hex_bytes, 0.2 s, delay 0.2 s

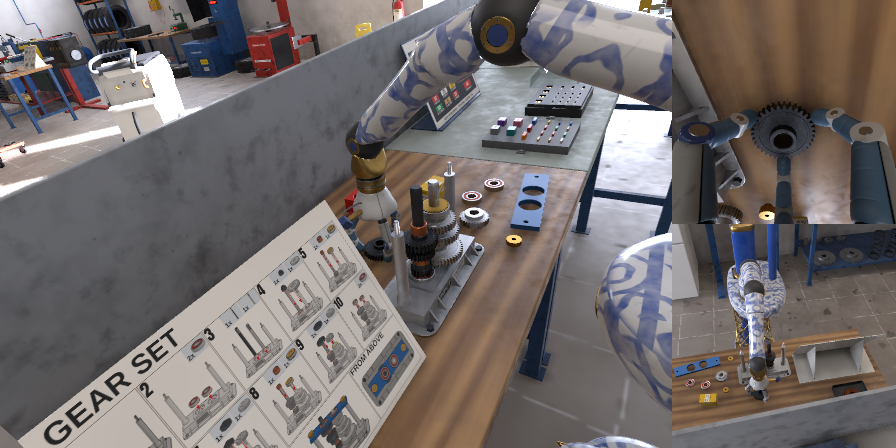R 7 540 727, 0 100 1, -28 0 96, 69, tips 0 -42 146, 37 21 146, -36 21 146. Base. Camera 555, -9 54 84, 99 17 0

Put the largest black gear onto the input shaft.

800800800800800800AAD8008C37BE71277B78D8EB77C785800800800
